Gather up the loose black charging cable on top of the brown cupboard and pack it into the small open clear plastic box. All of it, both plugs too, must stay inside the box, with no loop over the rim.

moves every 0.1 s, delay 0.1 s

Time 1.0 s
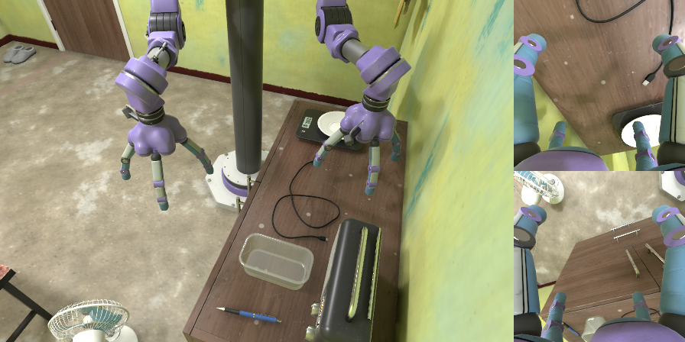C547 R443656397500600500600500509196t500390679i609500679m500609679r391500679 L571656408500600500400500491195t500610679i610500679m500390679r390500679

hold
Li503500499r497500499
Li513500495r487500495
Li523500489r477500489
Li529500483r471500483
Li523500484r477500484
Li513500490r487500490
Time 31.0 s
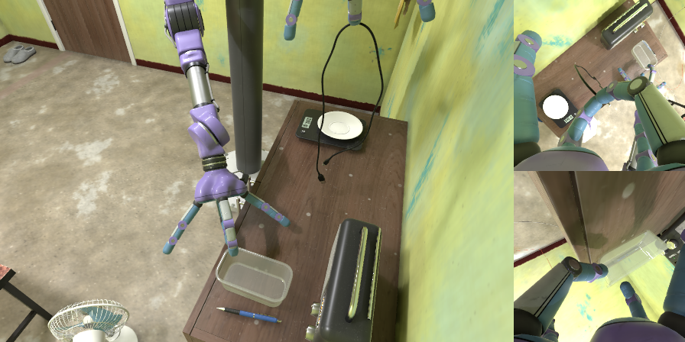C547 R486673352519567428517426435044t500506668i646500657m500569679r354500657 L545558394515593466476470408000t500507664i615500677m499492664r384500677

R499507502
R500505502
R500504502
hold
Rm500499499
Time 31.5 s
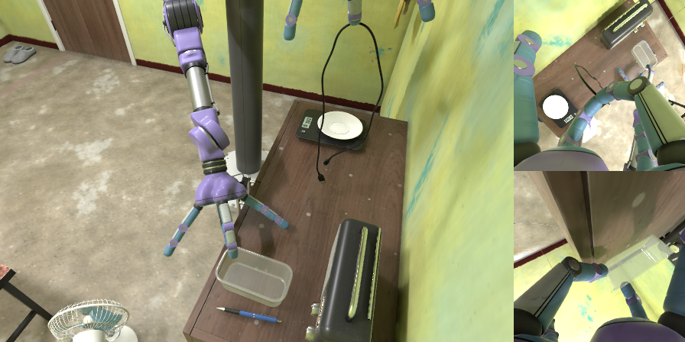C547 R486676353519567428517426435045t500506668i646500657m500570679r354500657 L545558394515593466476470408000t500507664i615500677m499492664r384500677

R500500502
R500500504
R501501506
R501501507
R500501508m500500501
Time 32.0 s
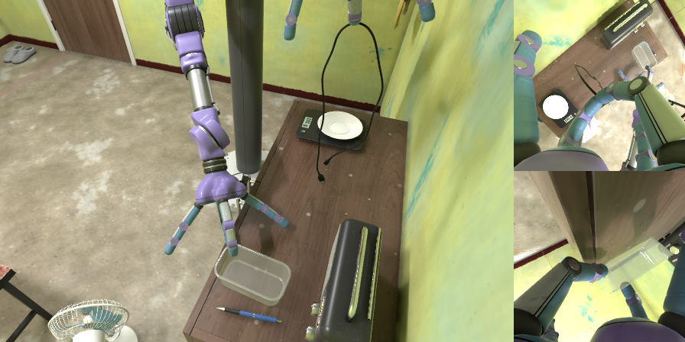C547 R486676354519567428517426435044t500506668i646500657m500569678r354500657 L545558394515593466476470408000t500507664i615500677m499492664r384500677

R500500509
R500500508m500500501
R500500507
R499500504
hold
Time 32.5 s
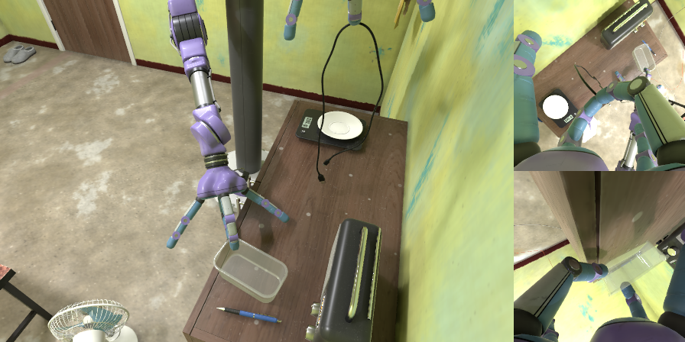C547 R486676359519567428517426435045t500506668i646500657m500570679r354500657 L545558394515593466476470408000t500507664i615500677m499492664r384500677

Rm500499499
hold
R500500500 L499500500
R501500501
R502500503500499500500
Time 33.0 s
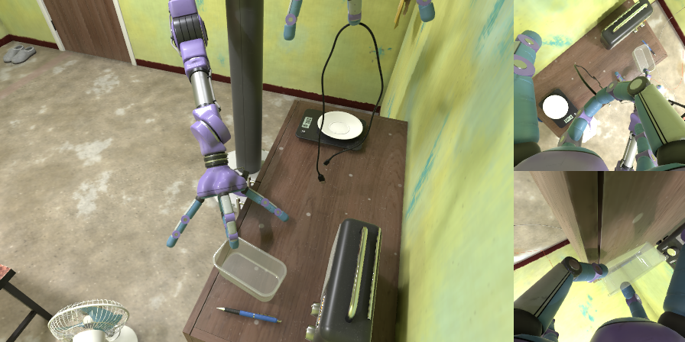C547 R486676359519567428517426435045t500506668i646500657m500570679r354500657 L545558394515593466476470408000t500507664i615500677m499492664r384500677

R504500506501497501500
R505500508502497501500
R505500511502496501500
R506499513503496501500
R507499514503495501500
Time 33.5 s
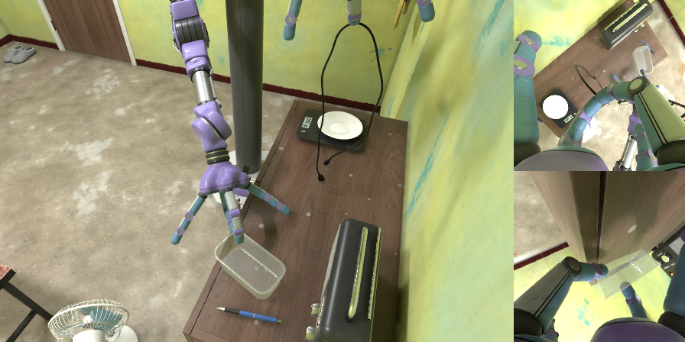C547 R488676363522569431522428434045t500506668i646500657m500570678r354500657 L545558394515593466476470408000t500507664i615500677m499492664r384500677

R508499515503495501500
R507499515503495501500
R507499514503495501500
R506499512503495501500
R506500511503496501500m500500501
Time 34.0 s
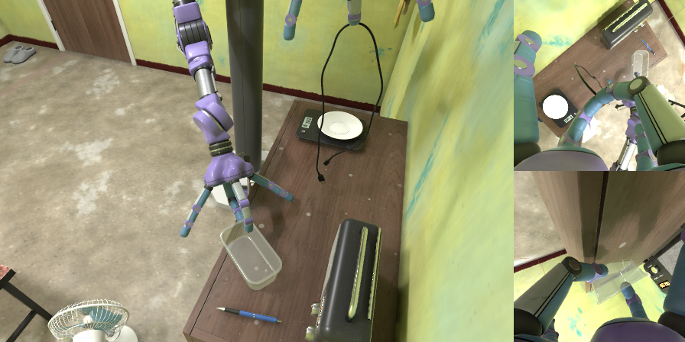C547 R492676371527573437529432433045t500506668i646500657m500570678r354500657 L545558394515593466476470408000t500507664i615500677m499492664r384500677

R505500509502497500500
R504500506501498500500
R502500504501498501500
R501498503
R501492501501500500500m500499499
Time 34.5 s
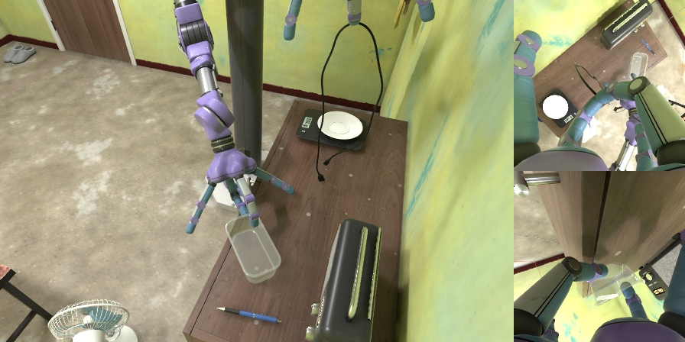C547 R494675375529575441534434433045t500506668i646500657m500570679r354500657 L545558394515593466476470408000t500507664i615500677m499492664r384500677

R500485500502500501500
R500479500502500501500
R500480503502500501500m500501500
R500488503
R500496501501500500500
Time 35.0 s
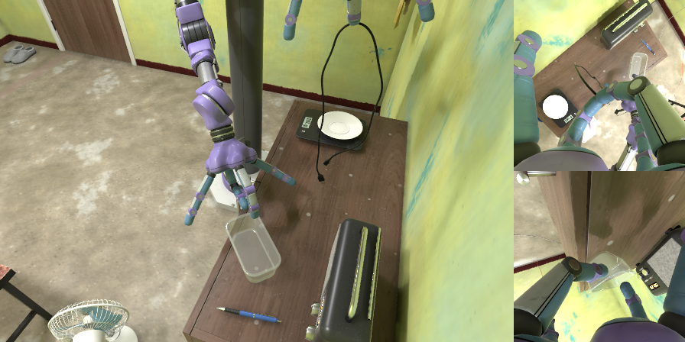C547 R494667376528577443534436431044t500506668i646500657m500569679r354500657 L545558394515593466476470408000t500507664i615500677m499492664r384500677

hold
hold
R498495498501500501500t500483508m500494500
R497489495502501501500t500473511m500488500
R496486493504501502500m500488500
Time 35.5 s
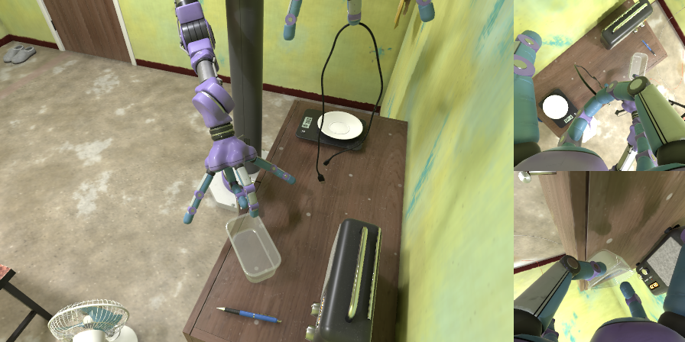C547 R494665376527578444535438430051t500497673i646500657m500567679r354500657 L545558394515593466476470408000t500507664i615500677m499492664r384500677

R495487491505501502500m500488500
R494488490506502503500m500488500
R494490490506502503500m500488500
R495494491505501502500m500488500
R495499493504501502500m500488500
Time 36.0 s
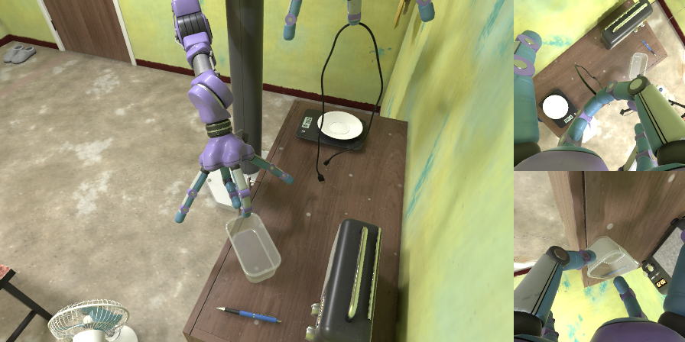C547 R491659371522584451535446423050t500479679i646500657m500549679r354500657 L545558394515593466476470408000t500507664i615500677m499492664r384500677

R498504494m500488500
R501508494m500488500
R502510494m500488500
R503510495m500488500
R503509495t500501499m500497499
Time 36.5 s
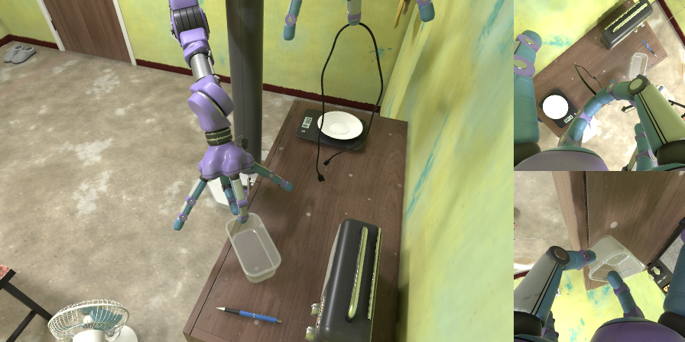C547 R491663368521586453535449422033t500479679i646500657m500531679r354500657 L545558394515593466476470408000t500507664i615500677m499492664r384500677

R502509495t500504498i497500502m500495497r503500502
R501506496t500499500i500500501m500495500r500500501
R501505498t500502499i499500501m500494499r501500501
Rt500506497i496500504m500489496r504500504
Rt500511494i492500506m500484491r508500506
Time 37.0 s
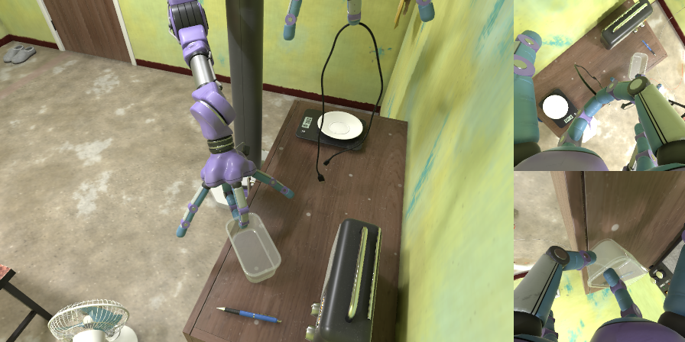C547 R492667366521586453535449422023t500481678i645500658m500523678r355500658 L545558394515593466476470408000t500507664i615500677m499492664r384500677

Rt500498501i501500499m500501501r499500499
Rt500498501i500500499m500500501r500500499
Rt500499501i494500505m500500501r506500505
Rt500504498i492500506m500495497r508500506
Rt500500503i505500496m500502504r495500496
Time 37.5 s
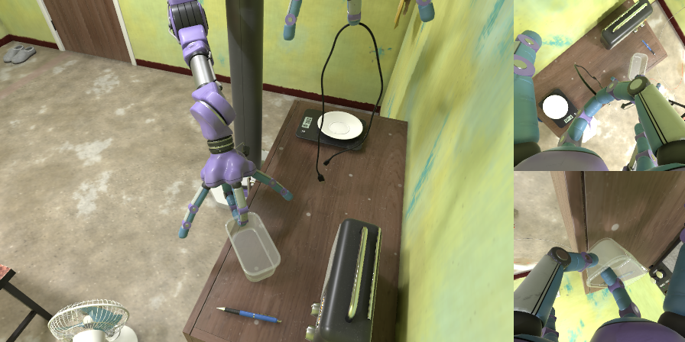C547 R491667366521586453535448422011t500485676i639500663m500515675r361500663 L545558394515593466476470408000t500507664i615500677m499492664r384500677

hold
Rt500499503m500503504
Rt500504501i504500497m500497501
Rt500505500m500495500
Rt500506500m500495500
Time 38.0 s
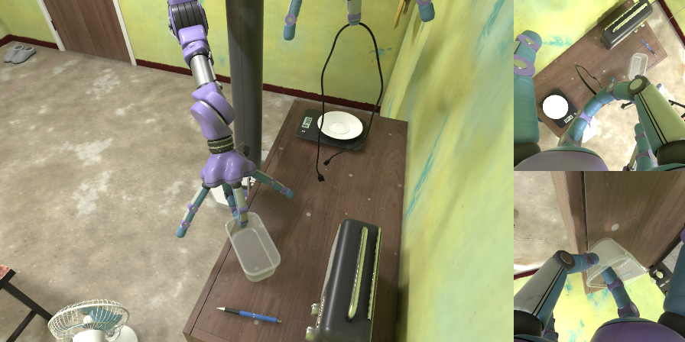C547 R492667366521586453535448422011t500486679i646500657m500517679r355500658 L545558394515593466476470408000t500507664i615500677m499492664r384500677

Rt500506499m500494499
Rt500505500m500494500
Rt500502499m500498499
Rt500504497i498500501m500493496r502500502
Rt500507495i495500505m500489492r506500505
